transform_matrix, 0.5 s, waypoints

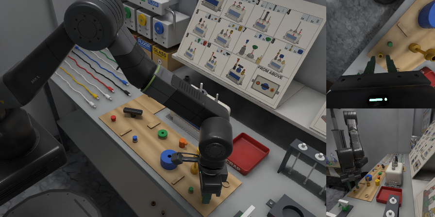R 354 -555 827, 0 0 -100, 73 68 0, 31. Base. Camera -50 -762 1510, 56 52 -65, 69 -73 1
matrix: -0.680 0.733 0.003 0.354 0.733 0.680 0.001 -0.555 -0.001 0.003 -1.000 0.827; gripper: 0.031
base: 0.000 0.000 0.000

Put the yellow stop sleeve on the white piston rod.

matrix: -0.680 0.733 0.003 0.354 0.733 0.680 0.002 -0.555 0.000 0.003 -1.000 0.806
